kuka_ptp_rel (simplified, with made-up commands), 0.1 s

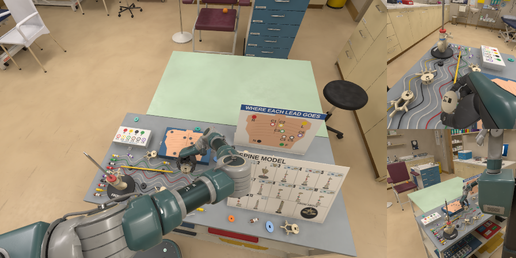R joints 27 71 -60 68 134 -70 -77, 350 -383 83, -41 28 -87, 55 83 1, 28, tips 15 17 124, 16 76 125, 6 45 62, -10 43 56, -22 42 51. Torso joints 845. Base. Camera -44 -329 969, 56 -15 -82, -33 -94 -5

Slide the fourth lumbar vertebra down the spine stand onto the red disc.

PTP_REL {A1 3.81, A2 0.02, A3 -1.71, A4 1.23, A5 -0.57, A6 -0.37, A7 2.95}
GRIP(12.9)
